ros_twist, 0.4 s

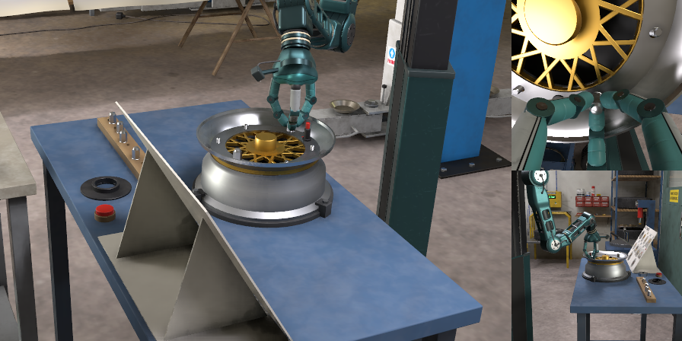R 205 353 130, 0 -1 -100, 7 -100 1, 9, tips 0 -13 152, 11 7 151, -11 6 152. Base. Camera 265 2001 813, 1 -90 -44, -100 -3 4

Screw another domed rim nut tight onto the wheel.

twist: {linear: {x: 0.001, y: 0.000, z: 0.030}, angular: {x: 0.01, y: 0.01, z: 0.29}}
gripper: {position: 0.012}
thumb: {thumb_x: 0.000, thumb_y: -0.042, thumb_z: 0.019}
index: {index_x: 0.048, index_y: 0.028, index_z: 0.029}
middle: {middle_x: -0.048, middle_y: 0.026, middle_z: 0.029}
cmd_vel: {linear: {x: 0.000, y: 0.000}, angular: {z: 0.000}}
